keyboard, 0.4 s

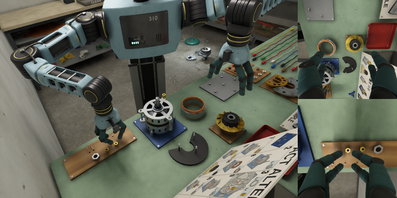R -185 562 457, 0 100 0, -82 0 -58, 20, tips 18 -19 131, 19 18 131, -19 18 131, -19 -18 131. L 232 391 524, 0 100 0, 59 0 -81, 110, tips 19 63 131, 19 -63 131, -19 -63 131, -19 63 132. Base. Camera 611, -6 65 76, 100 9 0

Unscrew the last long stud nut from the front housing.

R> d50 r84 w35 e32 L> x1
